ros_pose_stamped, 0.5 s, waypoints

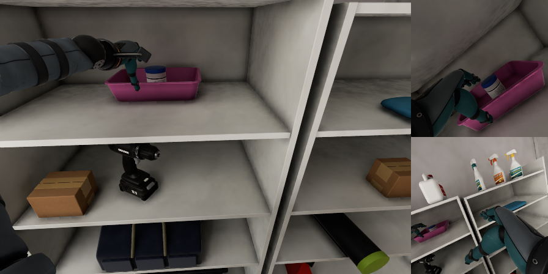R 363 -87 178, 17 91 -38, 92 -1 38, 96, tips 15 -12 123, 21 106 124, 4 106 125, -13 107 122, -28 104 102. L 460 628 105, 51 39 -77, -61 -46 -64, 90, tips 15 6 124, 21 -98 127, 4 -99 125, -13 -100 122, -28 -99 105. Camera 121 61 244, 65 57 -51, 66 -75 0
right_pose: {position: {x: 0.3627, y: -0.0869, z: 0.1778}, orientation: {x: -0.511, y: -0.655, z: -0.494, w: 0.258}}
right_gripper: {position: 0.0960}
right_thumb: {thumb_x: 0.0149, thumb_y: -0.0120, thumb_z: 0.1231}
right_index: {index_x: 0.0211, index_y: 0.1056, index_z: 0.1242}
right_middle: {middle_x: 0.0039, middle_y: 0.1063, middle_z: 0.1253}
right_ring: {ring_x: -0.0126, ring_y: 0.1067, ring_z: 0.1216}
right_little: {little_x: -0.0282, little_y: 0.1043, little_z: 0.1022}
left_pose: {position: {x: 0.4599, y: 0.6284, z: 0.1048}, orientation: {x: -0.841, y: 0.420, z: -0.151, w: 0.307}}
left_gripper: {position: 0.0897}
left_thumb: {thumb_x: 0.0146, thumb_y: 0.0058, thumb_z: 0.1244}
left_index: {index_x: 0.0210, index_y: -0.0982, index_z: 0.1265}
left_middle: {middle_x: 0.0036, middle_y: -0.0995, middle_z: 0.1251}
left_ring: {ring_x: -0.0129, ring_y: -0.1001, ring_z: 0.1220}
left_little: {little_x: -0.0278, little_y: -0.0992, little_z: 0.1051}

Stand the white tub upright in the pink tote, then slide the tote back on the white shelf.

right_pose: {position: {x: 0.3627, y: -0.0870, z: 0.1779}, orientation: {x: -0.510, y: -0.655, z: -0.494, w: 0.259}}
left_pose: {position: {x: 0.4635, y: 0.6315, z: 0.0814}, orientation: {x: -0.841, y: 0.420, z: -0.155, w: 0.305}}
left_gripper: {position: 0.0713}
left_thumb: {thumb_x: 0.0146, thumb_y: -0.0057, thumb_z: 0.1245}
left_index: {index_x: 0.0210, index_y: -0.0929, index_z: 0.1256}
left_middle: {middle_x: 0.0036, middle_y: -0.0870, middle_z: 0.1251}
left_ring: {ring_x: -0.0129, ring_y: -0.0893, ring_z: 0.1220}
left_little: {little_x: -0.0278, little_y: -0.0894, little_z: 0.1092}
